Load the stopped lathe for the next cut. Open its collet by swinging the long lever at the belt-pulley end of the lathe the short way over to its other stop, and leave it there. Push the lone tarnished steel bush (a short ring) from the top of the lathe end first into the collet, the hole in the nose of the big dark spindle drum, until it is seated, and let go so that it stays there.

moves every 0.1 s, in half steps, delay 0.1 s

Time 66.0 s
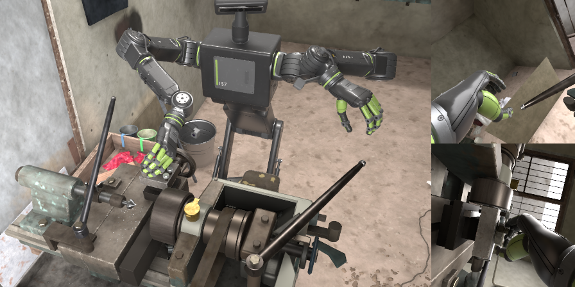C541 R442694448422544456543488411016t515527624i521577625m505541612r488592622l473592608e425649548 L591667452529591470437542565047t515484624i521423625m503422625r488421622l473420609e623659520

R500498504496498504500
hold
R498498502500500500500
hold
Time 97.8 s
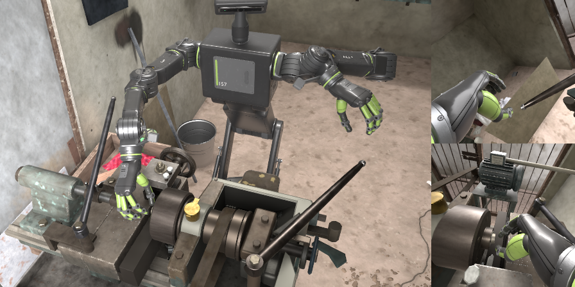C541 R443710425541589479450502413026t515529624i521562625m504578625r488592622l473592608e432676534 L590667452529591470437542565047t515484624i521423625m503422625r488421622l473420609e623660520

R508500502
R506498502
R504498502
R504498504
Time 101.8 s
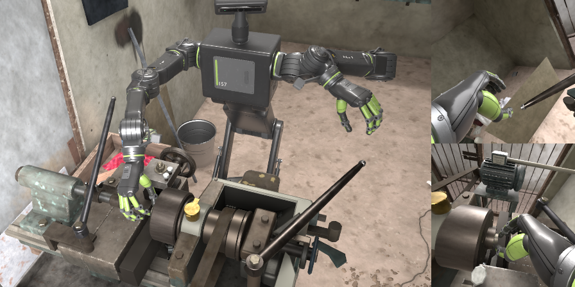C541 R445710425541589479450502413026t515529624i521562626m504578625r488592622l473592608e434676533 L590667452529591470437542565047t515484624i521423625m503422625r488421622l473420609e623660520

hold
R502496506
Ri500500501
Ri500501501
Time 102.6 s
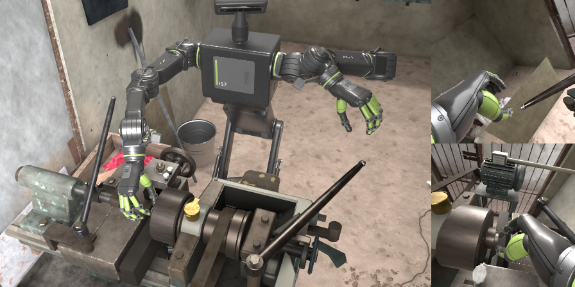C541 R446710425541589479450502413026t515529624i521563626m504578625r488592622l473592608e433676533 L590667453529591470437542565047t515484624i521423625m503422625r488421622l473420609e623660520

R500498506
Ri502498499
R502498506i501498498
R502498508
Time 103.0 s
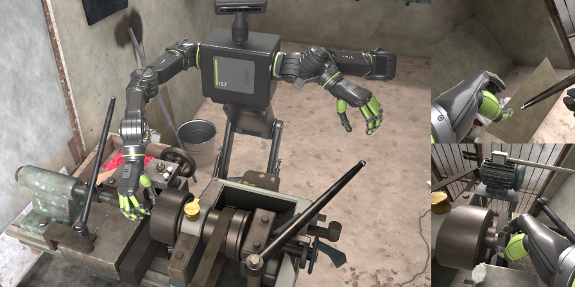C541 R445710425541589479450502414026t515529624i522562626m504578625r488592622l473592608e433676534 L590667452530591470437542565047t515484624i521423625m503422625r488421622l473420609e623660520

Ri499498498
Ri499499500
Ri499501501
hold
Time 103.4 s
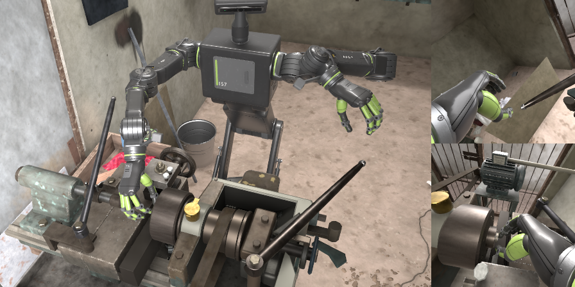C541 R446710425541589479450502413025t515529624i521560624m504578625r488592622l473592608e432676534 L591667453529591470437542565047t515484624i521423625m503422625r488421622l473420609e623660520

R498498504i500501501
hold
hold
hold
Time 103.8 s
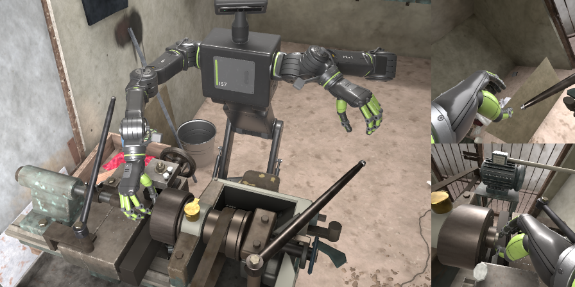C541 R446710425541589479450502413026t515529624i521562625m504578625r488592622l473592608e432676534 L590667452530591470437542565047t515484624i521423625m503422625r488421622l473420609e623660520

R498498506
R494498506
R490498506
R490496508
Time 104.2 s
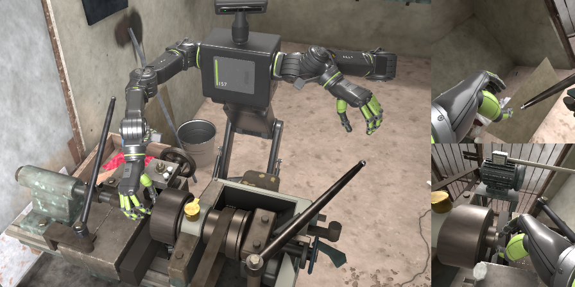C541 R446710426541589479450502413026t515529624i521562625m504578625r488592622l473592608e432676534 L591667452529591470437542565047t515484624i521423625m503422625r488421622l473420609e623660520

R490494506
R490488504
R494470506494500504500
R498448512488500506500
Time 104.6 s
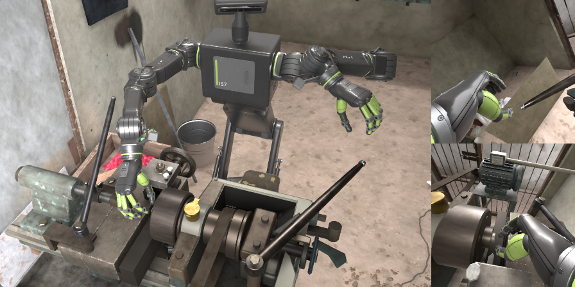C541 R444709426541589479450502413026t515529624i521562625m504578625r488592622l473592608e431676534 L590667452530591470437542565047t515484624i521423625m503422625r488421622l473420609e623660520

R501426524486500508500
R503414536486500506500
R507412548486500504500
R509418558488500504500
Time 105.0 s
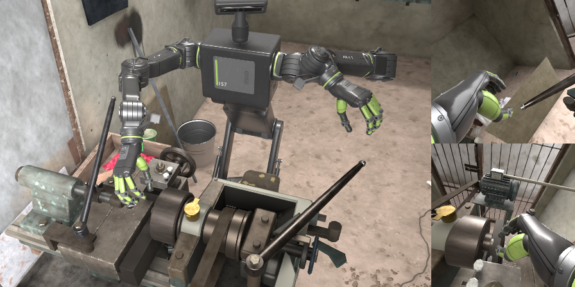C541 R444695429536588470450492414026t515529624i521562625m504578625r488592622l473592608e423668540 L590667452529591470437542565047t515484624i521423625m503422625r488421622l473420609e623660520

R511424566490500504500
R510430570492498502500
R509438566494498502500
R509446560496500502500
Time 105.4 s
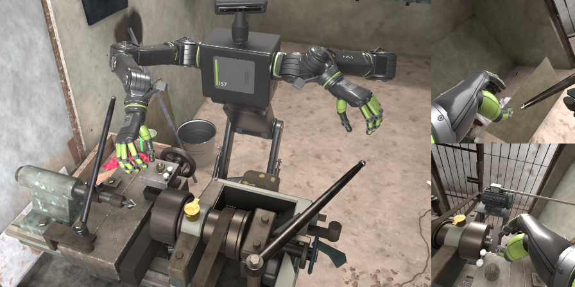C541 R446679442534587463450483415026t515529624i521562625m504578625r488592622l473592608e414659551 L591667453529591470437542565047t515484624i521423625m503422625r488421622l473420609e623660520

R507460548496500502500
R505472534
R500484518
hold
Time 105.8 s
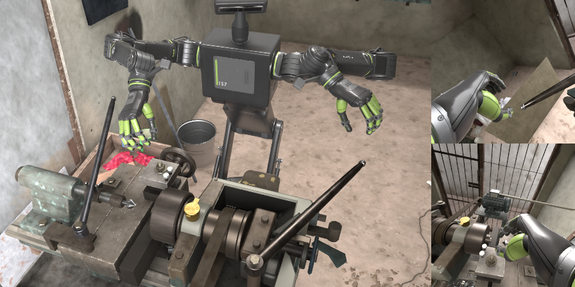C541 R448670452532586460451479416026t515529624i521562625m504578625r488592622l473592608e409654558 L591667453529591470437542565047t515484624i521423625m503422625r488421622l473420609e623660520

R498498504
hold
hold
hold
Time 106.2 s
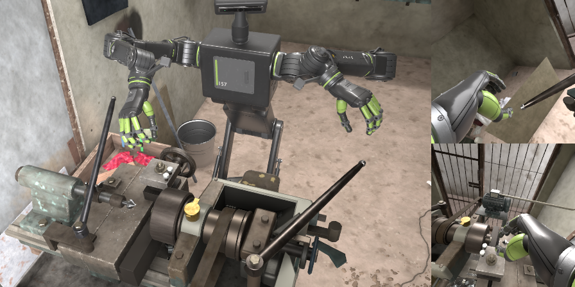C541 R448670452533586461451480415026t515529624i521562625m504578625r488592622l473592608e409654558 L590667452530591470437542565047t515484624i521423625m503422625r488421622l473420609e623660520

hold
hold
hold
hold
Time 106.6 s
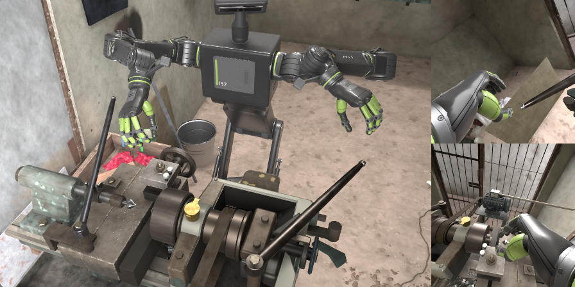C541 R448670452533586461451480415026t515529624i521562625m504578625r488592622l473592608e409654558 L590667453529591470437542565047t515484624i521423625m503422625r488421622l473420609e623660520

hold
hold
hold
hold
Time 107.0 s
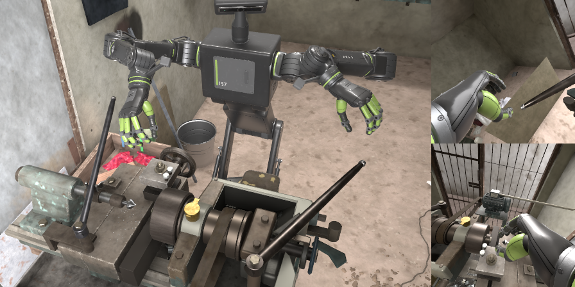C541 R448670452533586461451480415026t515529624i521562625m504578625r488592622l473592608e409654558 L590667452529591470437542565047t515484624i521423625m503422625r488421622l473420609e623660520

done
